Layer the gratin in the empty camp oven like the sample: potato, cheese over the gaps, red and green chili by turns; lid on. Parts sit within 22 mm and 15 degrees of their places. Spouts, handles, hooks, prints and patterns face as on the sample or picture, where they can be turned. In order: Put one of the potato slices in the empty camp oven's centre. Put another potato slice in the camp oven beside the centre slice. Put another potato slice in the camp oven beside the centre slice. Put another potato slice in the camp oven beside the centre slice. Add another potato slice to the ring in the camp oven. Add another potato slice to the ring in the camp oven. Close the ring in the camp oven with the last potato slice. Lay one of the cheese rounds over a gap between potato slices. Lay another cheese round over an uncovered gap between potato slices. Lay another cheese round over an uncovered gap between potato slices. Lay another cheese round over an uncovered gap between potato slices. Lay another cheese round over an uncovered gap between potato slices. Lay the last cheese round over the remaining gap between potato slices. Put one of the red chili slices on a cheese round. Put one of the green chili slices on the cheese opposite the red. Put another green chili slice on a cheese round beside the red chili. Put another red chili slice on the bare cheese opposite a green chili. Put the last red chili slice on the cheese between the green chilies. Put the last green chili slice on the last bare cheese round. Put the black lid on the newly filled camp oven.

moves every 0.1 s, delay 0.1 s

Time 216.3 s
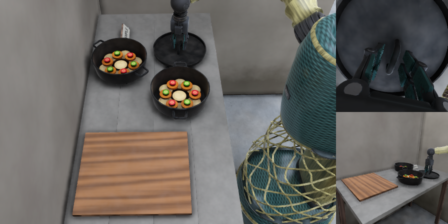C551 R515785590500600500598500481021e610702661

hold
hold
R500498500
R500493500
R500486500
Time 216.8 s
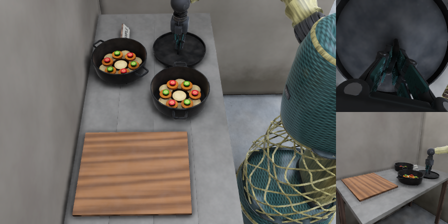C551 R515785591500600500598500481012e610702661

R499475499
R499466498
R500459497501500501500
R500461497e505497501
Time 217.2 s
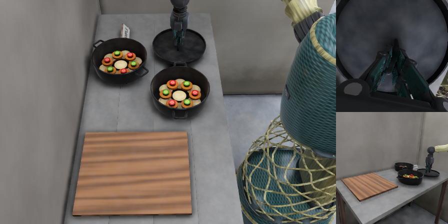C551 R515774591501600500598499481012e611699661

R500469499e504499501
R501480500e503497500
R500488500
hold
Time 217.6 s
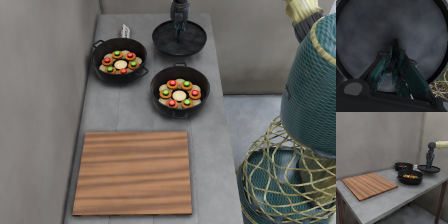C551 R515766591500600500598500481012e612699661

hold
R501494498
hold
hold
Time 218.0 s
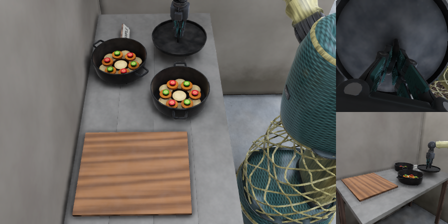C551 R515766591500600500598500481012e612699661

hold
R501494498
hold
hold
hold
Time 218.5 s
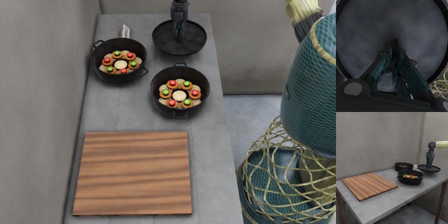C551 R515766590500600500598500481012e612699661

R501490492
R501485484500499500500
R500479473500498500500
R500476463500497500500
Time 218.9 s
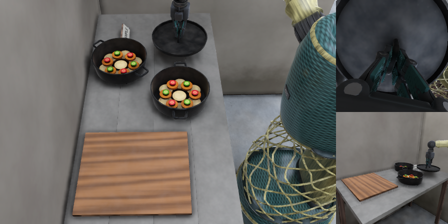C551 R515763585500600500598499483012e609694659

R500477454501497501500e476476484
R500482447501497501500e471475480
R500488445500496500500e469473477
R500493447499496500500
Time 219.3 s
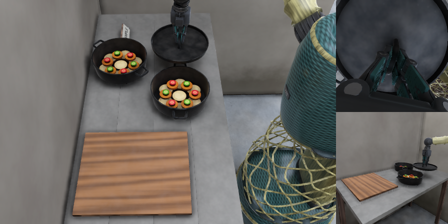C551 R515757560500600500599500488012e597683650

R500495448499496500500
R500495447500496500500
R499494446500496500500e466479468
R500495448500496501500e467484467
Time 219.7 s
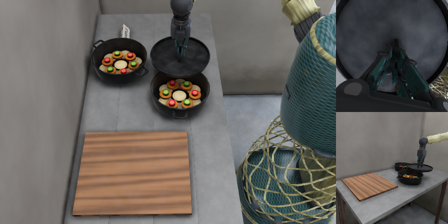C551 R515757537500600500600500493012e582672637

R500496454500497501500e471485469
R500497459500497500500
R500498463
R500499468500498500500
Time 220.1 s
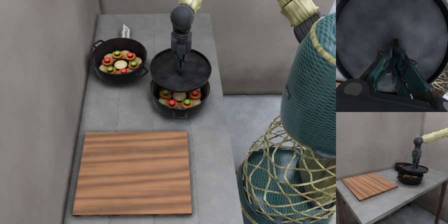C551 R515758520500600500600500497012e570666623

R500499474
R500499479500498500500e486500485
R500499483e489501489
R500498488e493499491
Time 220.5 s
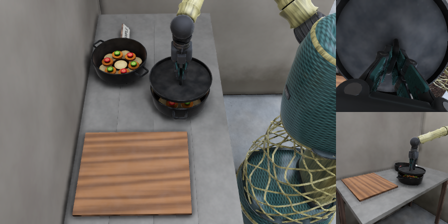C551 R515760511500600501600500499012e564665615

R501496494e498498496
R501495498e501498499
Re502498500
hold
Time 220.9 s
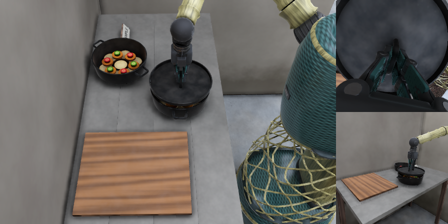C551 R515760511500600500600500499012e563665614

R501496499
R501500499
R500504498
R500504498
R500503499
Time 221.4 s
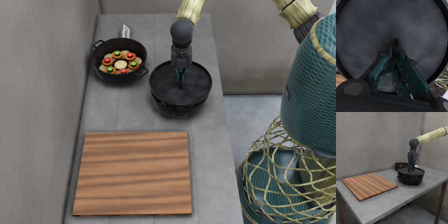C551 R515763510500600500600500499012e562665613

R501502500
R501502500
hold
hold
